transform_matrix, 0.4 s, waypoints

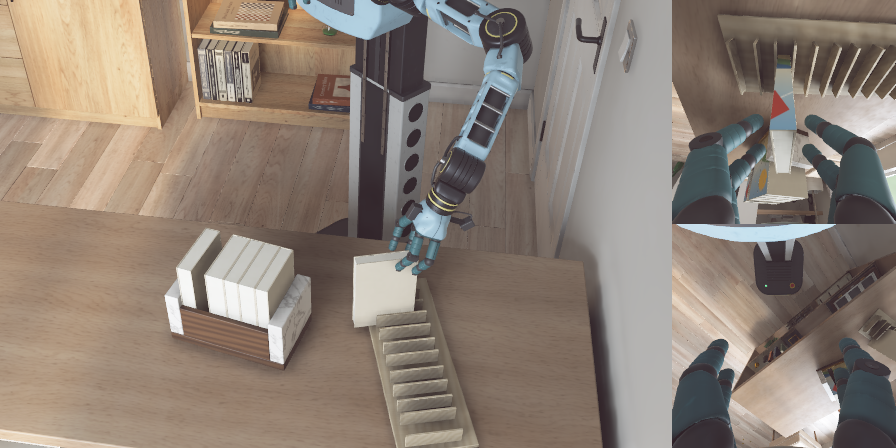R 283 45 506, 0 0 -100, 0 100 0, 112, tips 19 -66 131, 19 66 131, -19 66 131, -19 -66 131. L 415 592 184, 37 -22 -90, 52 86 0, 42, tips 18 29 131, 19 -29 131, -19 -29 131, -19 29 131. Base. Camera 1308 1411 1299, -50 -57 -65, -76 65 0
right matrix: -1.000 0.000 -0.002 0.283 0.000 1.000 -0.002 0.045 0.002 -0.002 -1.000 0.506; gripper: 0.112; thumb: 0.019 -0.066 0.131; index: 0.019 0.066 0.131; middle: -0.019 0.066 0.131; ring: -0.019 -0.066 0.131
left matrix: -0.774 0.515 0.367 0.415 0.466 0.857 -0.221 0.592 -0.428 0.000 -0.904 0.184; gripper: 0.042; thumb: 0.018 0.029 0.131; index: 0.019 -0.029 0.131; middle: -0.019 -0.029 0.131; ring: -0.019 0.029 0.131
base: 0.000 0.000 0.000

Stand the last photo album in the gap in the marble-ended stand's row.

right matrix: -1.000 0.000 -0.002 0.282 0.000 1.000 -0.003 0.045 0.002 -0.003 -1.000 0.506
left matrix: -0.781 0.508 0.362 0.414 0.461 0.861 -0.214 0.592 -0.421 0.000 -0.907 0.169
